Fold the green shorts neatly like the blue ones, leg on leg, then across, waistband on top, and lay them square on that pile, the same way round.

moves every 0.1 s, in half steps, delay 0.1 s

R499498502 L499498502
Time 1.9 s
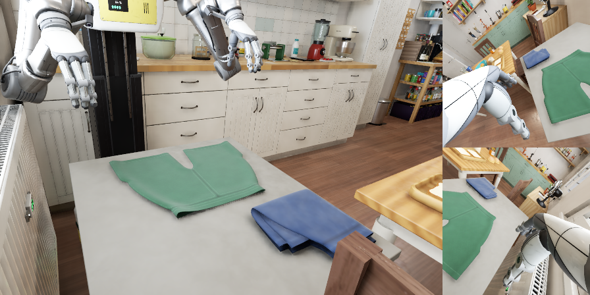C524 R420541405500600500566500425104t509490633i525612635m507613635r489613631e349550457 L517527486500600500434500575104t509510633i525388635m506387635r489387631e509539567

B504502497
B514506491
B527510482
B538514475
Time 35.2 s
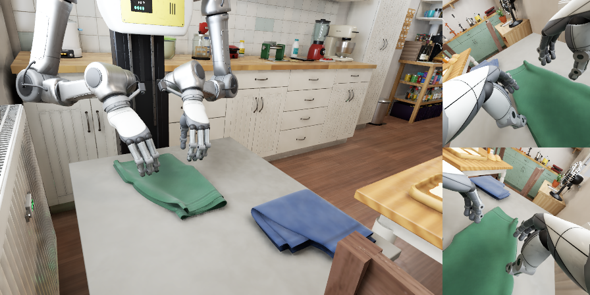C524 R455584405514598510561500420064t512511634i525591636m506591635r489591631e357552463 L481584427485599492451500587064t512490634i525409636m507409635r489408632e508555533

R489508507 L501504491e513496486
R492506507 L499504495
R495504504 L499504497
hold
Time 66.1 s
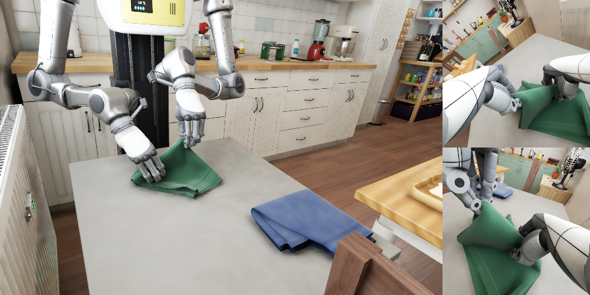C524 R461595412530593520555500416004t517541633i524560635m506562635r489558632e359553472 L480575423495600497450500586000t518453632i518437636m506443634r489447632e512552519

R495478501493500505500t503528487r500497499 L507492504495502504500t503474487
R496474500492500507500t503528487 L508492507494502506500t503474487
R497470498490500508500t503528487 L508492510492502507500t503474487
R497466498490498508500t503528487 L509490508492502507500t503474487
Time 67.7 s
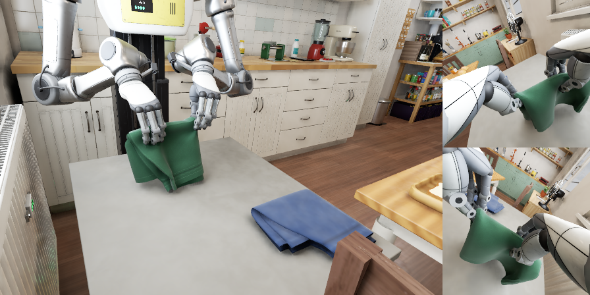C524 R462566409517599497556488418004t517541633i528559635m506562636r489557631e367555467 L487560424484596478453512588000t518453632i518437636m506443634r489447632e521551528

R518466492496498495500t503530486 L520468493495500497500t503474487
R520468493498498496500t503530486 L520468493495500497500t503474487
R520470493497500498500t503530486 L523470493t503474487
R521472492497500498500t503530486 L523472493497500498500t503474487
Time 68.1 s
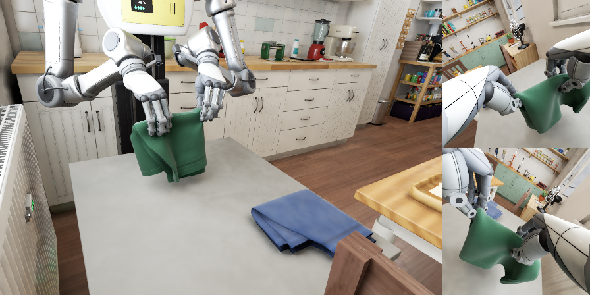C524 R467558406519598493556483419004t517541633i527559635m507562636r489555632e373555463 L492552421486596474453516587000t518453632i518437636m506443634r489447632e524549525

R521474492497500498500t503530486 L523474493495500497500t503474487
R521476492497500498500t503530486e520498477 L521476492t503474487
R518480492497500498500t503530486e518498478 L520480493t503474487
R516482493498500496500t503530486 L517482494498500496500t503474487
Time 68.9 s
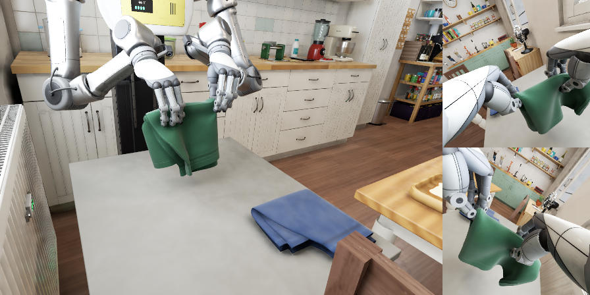C524 R475551403521597490555479419004t517541633i527559635m507562636r489555632e382555456 L499545418488595471454520586000t518453632i518437636m506443634r489447632e529546522

Rt503530486 Lt503474487
Rt503530486 L499498502t503474487
Rt503530486 Lt503474487
Rt503530486 Lt503474487
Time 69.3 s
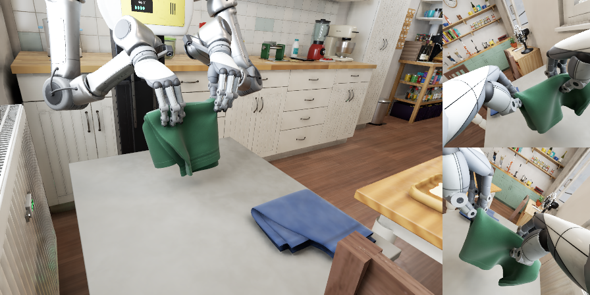C524 R475551403521597490555479419004t517541633i527559635m507562636r489555632e382555456 L499545418488595471454520586000t518453632i518437636m506443634r489447632e529546522

Rt503530486 Lt503474487
Rt503530486 Lt503474487
Rt503530486 Lt503474487
Rt503530486 Lt503474487
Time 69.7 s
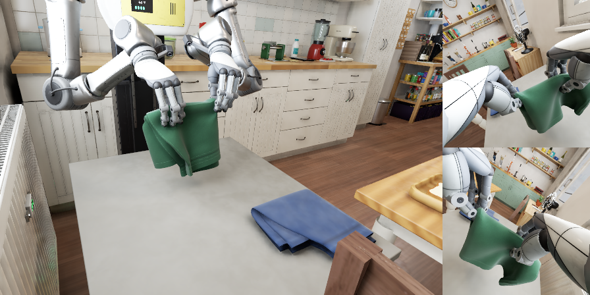C524 R475551403521597490555479419004t517541633i527559635m507562636r489555632e382555456 L499545418488595471454520586000t518453632i518437636m506443634r489447632e529546522

Rt503530486 Lt503474487
Rt503530486 Lt503474487
Rt503530486 Lt503474487
Rt503530486 Lt503474487
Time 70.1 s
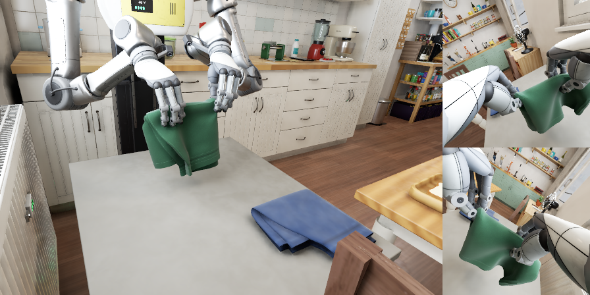C524 R475551403521597490555479419004t517541633i527559635m507562636r489555632e382555456 L499545418488595471454520586000t518453632i518437636m506443634r489447632e529546522

Rt503530486 Lt503474487
Rt503530486 Lt503474487
Rt503530486 Lt503474487
Rt503530486 Lt503474487
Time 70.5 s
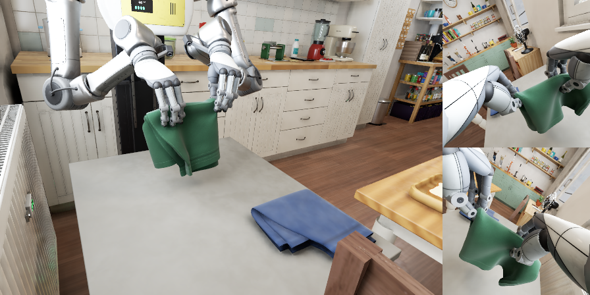C524 R475551403521597490555479419004t517541633i527559635m507562636r489555632e382555456 L499545418488595471454520586000t518453632i518437636m506443634r489447632e529546522

Rt503530486 Lt503474487
Rt503530486 Lt503474487
Rt503530486 Lt503474487
Rt503530486 Lt503474487
Rt503530486 Lt503474487
Rt503530486 Lt503474487
Rt503530486 Lt503474487
R502498501t503530486 L503498502498500499500t503474487
R508496498498498499500t503530486e499496481 L509498501t503474487
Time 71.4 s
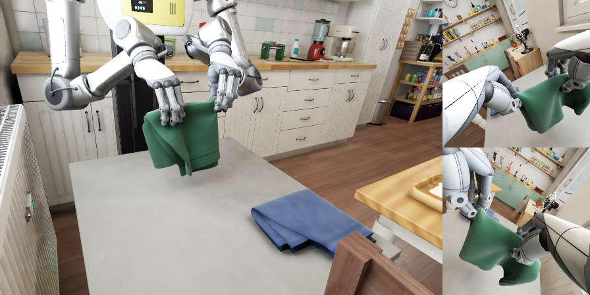C524 R475551403521597490555479419004t517541633i527559635m507562636r489555632e382555456 L499545418488595471454521586000t518453632i518437636m506443634r489447632e529546522

R516496496496498500500t503530486e496492463 L517498498498500499500t503474487
R523496493496498500500t503530486e503490460 L524496495497500498500t503474487e520490505
R531496490496498500500t503530486e515492470 L530496492497500498500t503474487e524488507
R538496490494498499500t503530486 L537496492495500497500t503474487e524488510
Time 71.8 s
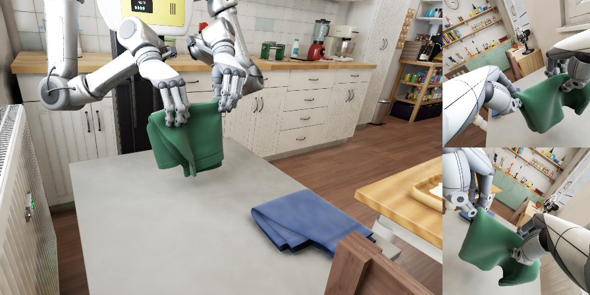C524 R479551401521597488556477420004t517541633i527559635m507562636r489555632e383553449 L504545416489595469454523586000t518453632i518437636m506443634r489447632e533545524

R543494490492496498500t503530486 L544496491495500497500t503474487
R548494489491496499500t503530486e531492472 L548496489494500499500t503474487
R552494486491496499500t503530486e526482451 L551496488492500498500t503474487
R557494482491496499500t503530486e529480447 L556496487491500495500t503474487
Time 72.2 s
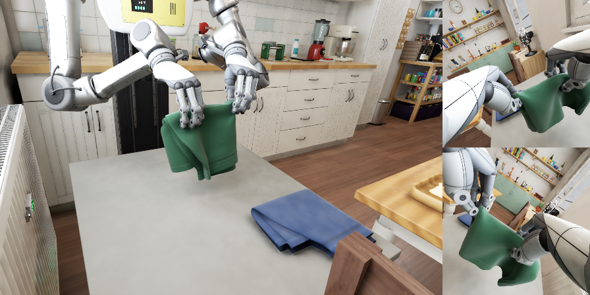C524 R489550398521596482558473423004t517541633i527559635m507562636r489555632e390551443 L513545414490594466455526585000t518453632i518437636m506443634r489447632e539542526

R558494483489496498500t503530486e537484464 L556496487493500496500t503474487
R560494484489496498500t503530486e540484470 L559494486493500496500t503474487
R560494484490496497500t503530486e534476453 L559494486491500495500t503474487
R558494483490494497500t503530486e534472450 L559494486491498495500t503474487
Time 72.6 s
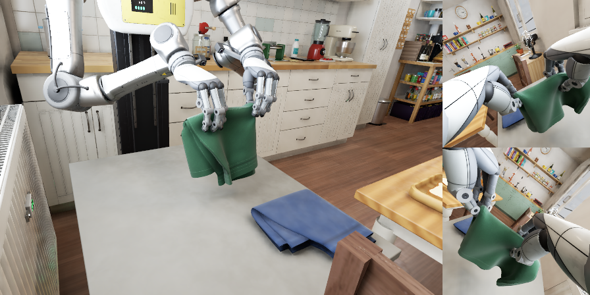C524 R503550394522595476560468426004t517541633i527559635m507562636r489555632e398547434 L526544410493592461456532584000t518453632i518437636m506443634r489447632e544538529

R557494482491494499500t503530486e535474460 L556494487493498496500t503474487
R553494485491496499500t503530486e536470458 L554494487493500496500t503474487
R550494485491496499500t503530486e530470460 L551494488493500496500t503474487
R545494487492496498500t503530486e532476473 L545494489493500496500t503474487
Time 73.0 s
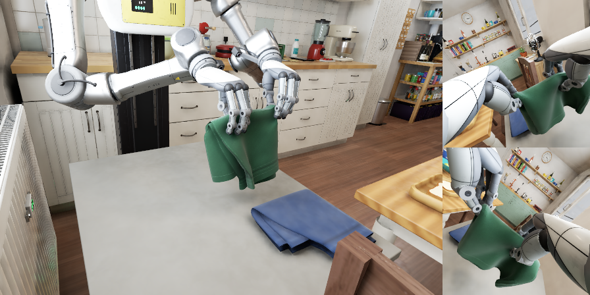C524 R515549390523593470562463431004t517541633i528560635m507562636r489556632e406541426 L539544406496590457456537582000t518453632i518437636m506443634r489447632e549535531

R539494488492496498500t503530486e528480479 L538496490493500496500t503474487
R533496491t503530486e522474471 L533496491495500497500t503474487
R526494492495498497500t503530486e518472469 L527496493497500498500t503474487
R518494492t503530486m499487494e514482480 L519496495497500498500t503474487
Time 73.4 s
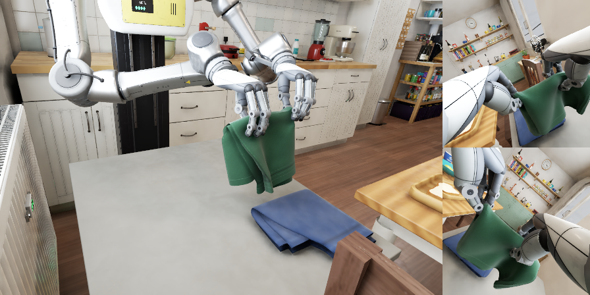C524 R524549387524591466563459434004t517541633i528560635m507562636r489556632e411536420 L547543404497589454457541581000t518453632i518437636m506443634r489447632e551533532

R512496495498498499500t503530486 L511496497t503474487
Rt503530486i494482492 L504496500t503474487
Rt503530486 Lt503474487
R497498501498500499500t503530486 Lt503474487
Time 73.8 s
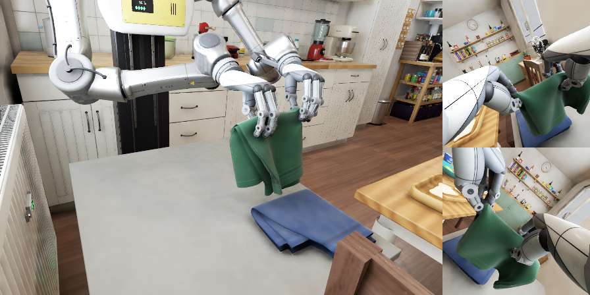C524 R527548386524591465563458435004t517541633i526560636m507562636r489555632e412535419 L550543403498588453457542580000t518453632i518437636m506443634r489447632e551533532

Rt503529486 Lt503474487
Rt503529486i496480491 Lt503474487
Rt503529486 Lt503474487
Rt503529486 Lt503474487
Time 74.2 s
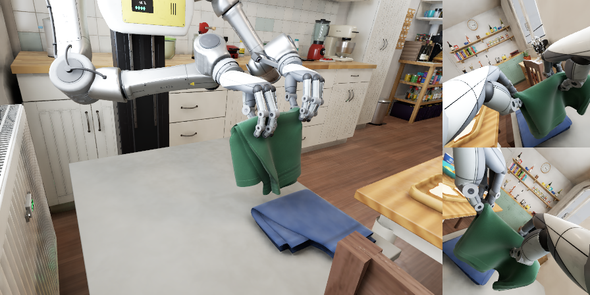C524 R527549386524590465563458435004t517541633i523561636m507562636r489555632e412535419 L550543403498588453457542580000t518453632i518437636m506443634r489447632e551533532

Rt503529486 Lt503474487
Rt503530487 Lt503474487
Rt503530487 Lt503474487
Rt503530486 Lt503474487
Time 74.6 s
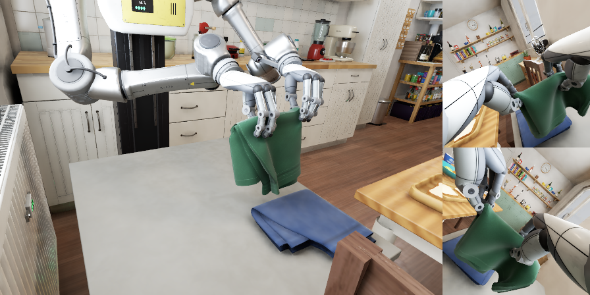C524 R527549386524590465563458435004t517541633i521561636m507561636r489555632e412535419 L550543403498588453457542580000t518453632i518437636m506443634r489447632e551533532

Rt503530486 Lt503474487
Rt503530486 Lt503474487
Rt503530486 Lt503474487
Rt503530486 Lt503474487
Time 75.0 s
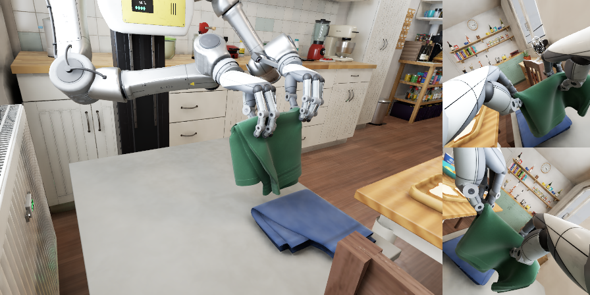C524 R527549386524590465563458435004t517542633i521561636m507561636r489555632e412535419 L550543403498588453457542580000t518453632i518437636m506443634r489447632e551533532

Rt503530486 Lt503474487
Rt503530486 Lt503474487
Rt503530486 Lt503474487
Rt503530486 Lt503474487
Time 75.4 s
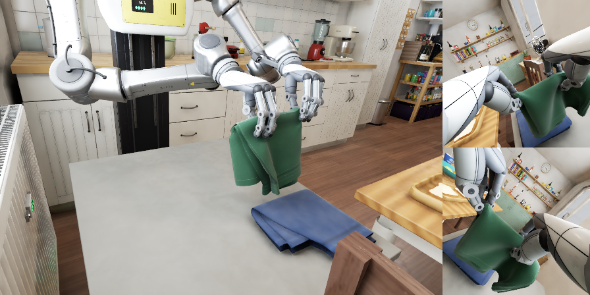C524 R527549386524590465563458435004t517542633i521561636m507561636r489555632e412535419 L550543403498588453457542580000t518453632i518437636m506443634r489447632e551533532

Rt503530486 Lt503474487
Rt503530486 Lt503474487
Rt503530486 Lt503474487
Rt503530486 Lt503474487
Rt503530486 Lt503474487
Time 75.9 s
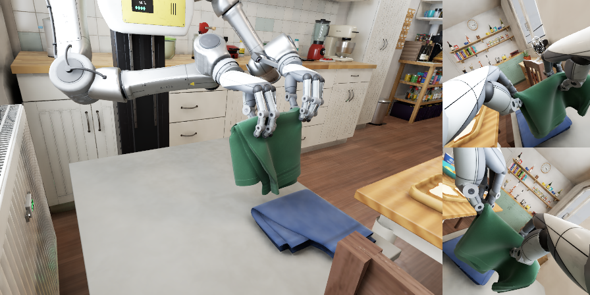C524 R527549386524590465563458435004t517542633i521561636m507561636r489555632e412535419 L550543403498588453457542580000t518453632i518437636m506443634r489447632e551533532

R499496497t503530486 L501496498t503474487
R502496492498498499500t503530486 L506496494499500497500t503474487
R508498486497496501500t503530486 L510496487t503474487
R514498480497494501500t503530486 L515496483499500497500t503474487
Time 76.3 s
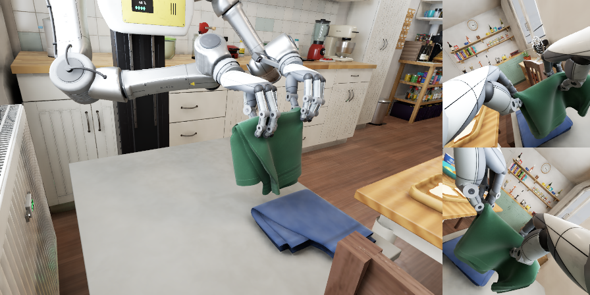C524 R528548385525590465564457436004t517542633i521562636m507561636r489555632e413534419 L551543402498588452458543580000t518453632i518437636m506443634r489447632e552533531

R519498476496494500500t503530486 L519494479499500495500t503474487
R521498475496494500500t503530486 L522494474t503474487
R525498473496492500500t503530486 L524492470499500495500t503474487
R528496468493490500500t503530486 L528492468500500493500t503474487
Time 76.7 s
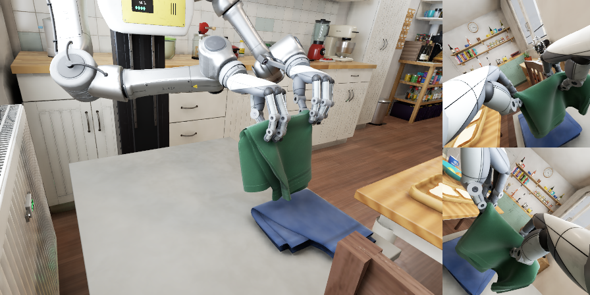C524 R532549381526589463567456440004t517542633i521562636m507561636r489555632e415532417 L555543397500588452459544580000t518453632i518437636m506443634r489447632e553532527

R530496464493490500500t503530486e520472477 L529492466500500493500t503474487
R531496463494490499500t503530486e524470479 L532492465499500495500t503474487
R532498461494490499500t503530486e526472483 L533492464497500494500t503474487
R534498462493490500500t503530486 L533492464498500492500t503474487
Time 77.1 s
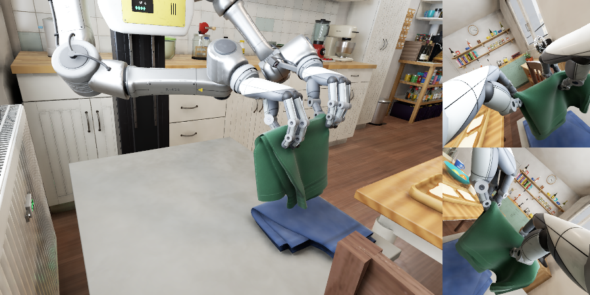C524 R539549373528588461571454447004t517542633i521562636m507561636r489555632e419526413 L562542390503587452461546580000t518453632i518437636m506443634r489447632e554529521

R533496464493488500500t503530486 L533490464498500492500t503474487
R531496463493488500500t503530486 L531490463498500492500t503474487
R530496464494490499500t503530486 L530492464t503474487
R529496466494492499500t503529486 L529492466499500495500t503474487e504480461
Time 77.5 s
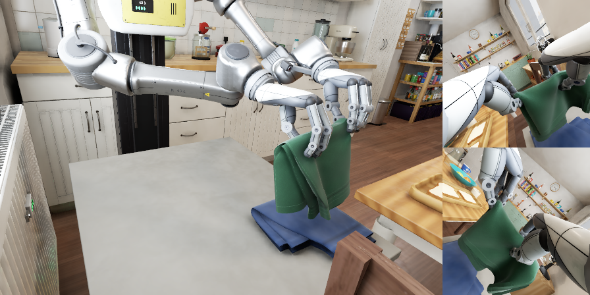C524 R547549364530586459576453455004t517542633i521562636m507561636r489555632e425521410 L569541381508587451463549579000t518453632i518437636m506443634r489447632e555526513

R527496469494492499500t503529486 L527492469499500495500t503474487e504482465
R523498472494492499500t503529486 L523492472499500495500t503474487e500484468
R519496476496492500500t503529486 L519492476499500495500t503474487e498488471
R516496481496494500500t503529486 L516492481499498495500t503474487e497490473
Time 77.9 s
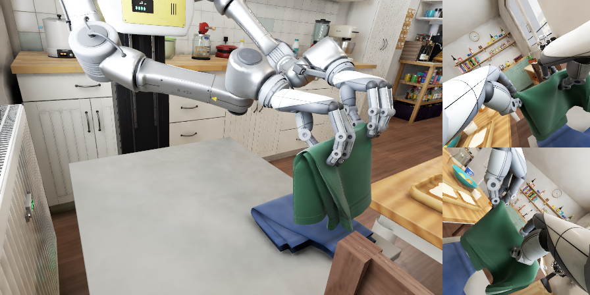C524 R555549357533584457579451463004t517542633i521562636m507561636r489555632e433515410 L577540373511586450465550579000t518453632i518437636m506443634r489447632e556521505

R511496485496496500500t503529486 L511494485t503474487
R506496490497496501500t503529486 L508494491499500497500t503474487
R501496494t503529486 L503496495t503474487
Rt503529486 Lt503474487
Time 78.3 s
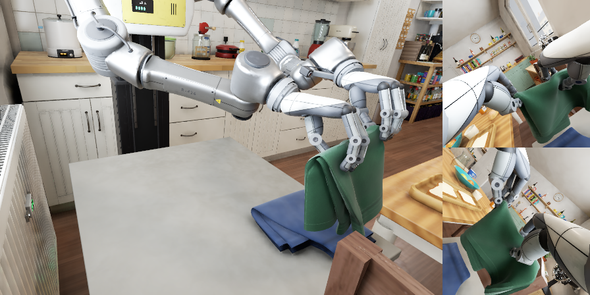C524 R558549353533584457580451466004t517542633i521562636m507561636r489555632e437512410 L579540370513585450466552579000t518453632i518437636m506443634r489447632e556520503

Rt503529486 Lt503474487
Rt503529486 Lt503474487
Rt503529486 Lt503474487
Rt503529486 Lt503474487
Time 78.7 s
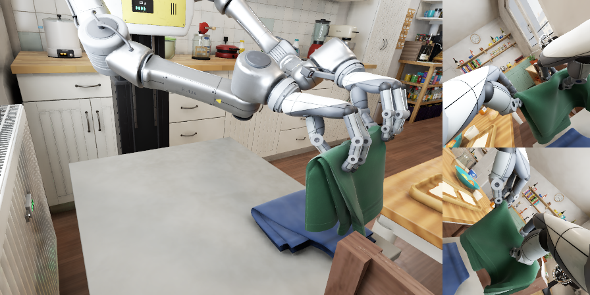C524 R558549353534584457580450466004t517542633i521562636m507561636r489555632e437512410 L579540370513585449466552579000t518453632i518437636m506443634r489447632e556520503

Rt503529486 Lt503474487
Rt503529486 Lt503474487
Rt503529486 Lt503474487
Rt503529486 Lt503474487
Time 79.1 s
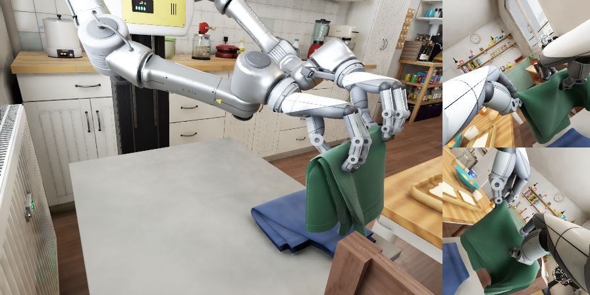C524 R558549353534584457580450466004t517542633i521562636m507561636r489555632e437512410 L579540370513585449466552579000t518453632i518437636m506443634r489447632e556520503

Rt503529486 Lt503474487
Rt503529486 Lt503474487
Rt503529486 Lt503474487
Rt503529486 Lt503474487
R497496501t503529486 Lt503474487
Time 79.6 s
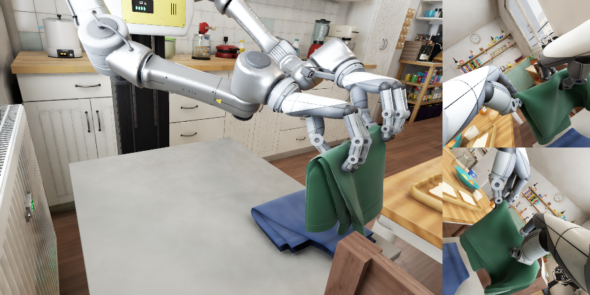C524 R558549353534584457580450466004t517542633i521562636m507561636r489555632e437512410 L579540370513585449466552579000t518453632i518437636m506443634r489447632e556520503

Rt503529486 L498494503t503474487
Rt503529486e503502495 Lt503474487e503504495
R495496501t503529486e501508491 L497496501t503474487e507508492
Rt503529486e500512488 Lt503474487e508510493
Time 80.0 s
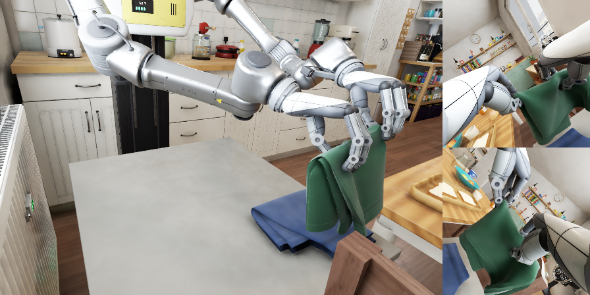C524 R558549353534584457580450466004t517542633i521562636m507561636r489555632e436514409 L579540370513585449466552579000t518453632i518437636m506443634r489447632e557522503

R496494500t503529486e500510488 L497494501t503474487e508510493
Rt503529486e501514487 Lt503474487e510514494
Rt503529486e501516487 Lt503474487e513516494
Rt503529486e500518484 Lt503474487e514518492
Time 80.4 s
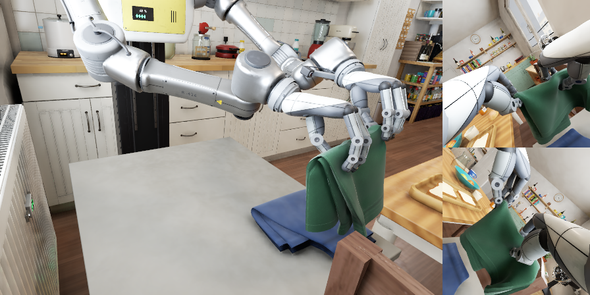C524 R558549353534584457580450466004t517542633i521562636m507561636r489555632e435517406 L579540370513585449466552579000t518453632i518437636m506443634r489447632e559525503

Rt503529486e500518484 L497494501t503474487e514518492
Rt503529486e502518485 Lt503474487e514518492
Rt503529486e501518487 Lt503474487e512518491
Rt503529486e503518488 Lt503474487e512518491
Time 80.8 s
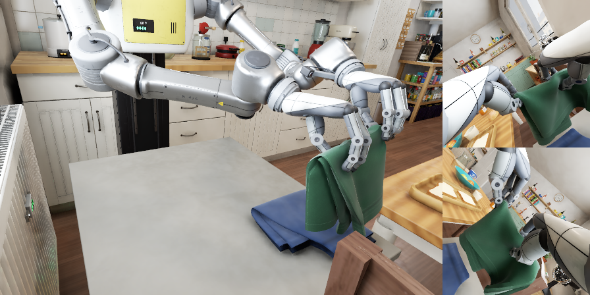C524 R558549353534584457580450466004t517542633i521562636m507561636r489554632e434522402 L580540370513585449466552579000t518453632i518437636m506443634r489447632e562530502

Rt503529486e503518488 Lt503474487e512516491
Rt503529486e503518488 Lt503474487e511516490
Rt503529486e503516490 L497496501t503474487e509516489
Rt503529486e504514493 Lt503474487e508514491
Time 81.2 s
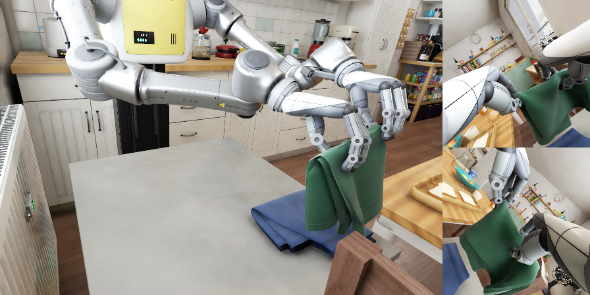C524 R558549353534584457580450466004t517542633i521562636m507561636r489554632e433525399 L579540370513585449466552579000t518453632i518437636m506443634r489447632e565533501

R497498501t503529486e504512493 Lt503474487e507510492
Rt503529486e505508496 Lt503474487e504508493
Rt503529486e504506498 Lt503474487e501508494
R496498500t503529486 L497498501t503474487
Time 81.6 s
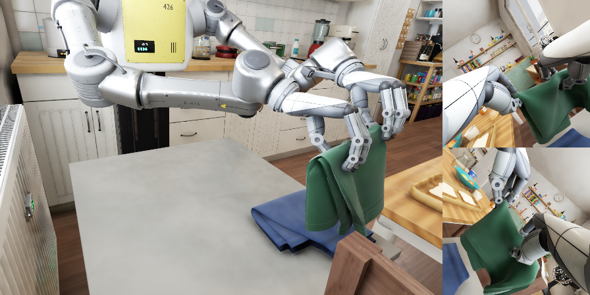C524 R558549353534584457580450466004t517542633i521562636m507561636r489554632e433528398 L580540370513585449466552579000t518453632i518437636m506443634r489447632e566535501

Rt503529486 Lt503474487
Rt503529486 Lt503474487
Rt503529486 Lt503474487
Rt503529486 Lt503474487
